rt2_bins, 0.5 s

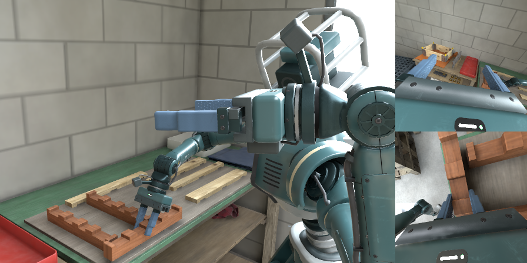R 464 -117 57, 32 38 -87, 76 -65 -1, 36. L 372 440 546, 90 -43 -12, -44 -90 -5, 110. Base. Camera 399 865 637, -9 -96 -26, -100 8 4

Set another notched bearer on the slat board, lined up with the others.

0 129 94 167 128 127 85 205 128 128 128 128 128 128 0 128 128 128
